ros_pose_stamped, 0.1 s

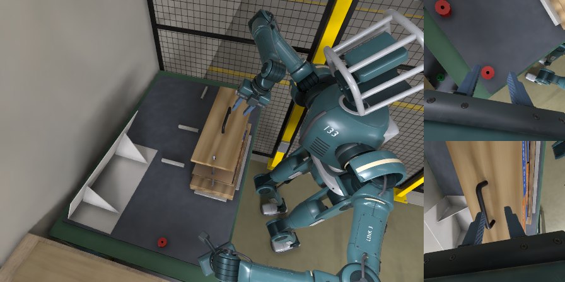R 369 -135 329, 37 -16 -91, -85 33 -40, 36. L 547 295 104, 13 -41 -90, -96 -29 0, 50. Base. Camera 591 491 985, -11 -60 -79, -99 16 1
right_pose: {position: {x: 0.3686, y: -0.1355, z: 0.3295}, orientation: {x: -0.551, y: 0.808, z: -0.173, w: 0.113}}
right_gripper: {position: 0.0364}
left_pose: {position: {x: 0.5470, y: 0.2950, z: 0.1037}, orientation: {x: 0.784, y: -0.579, z: 0.179, w: 0.131}}
left_gripper: {position: 0.0498}
base: {forward: 0.0000, left: 0.0000, turn_left: 0.000}

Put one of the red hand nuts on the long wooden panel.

left_pose: {position: {x: 0.5535, y: 0.3007, z: 0.0875}, orientation: {x: 0.817, y: -0.524, z: 0.203, w: 0.129}}
base: {forward: 0.0001, left: -0.0001, turn_left: 0.000}
